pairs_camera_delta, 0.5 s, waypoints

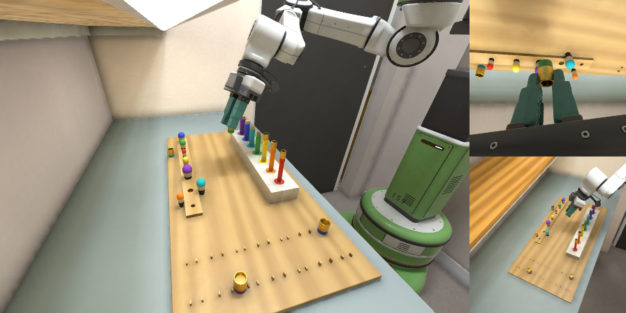R -13 -92 561, -38 90 22, 59 42 -69, 17. Camera 1293, 1 -86 -51

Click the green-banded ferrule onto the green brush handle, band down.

position x=+77 y=-12 z=+38 rotation rx=-0.2 ry=-8.0 rz=-4.6 grip=-17
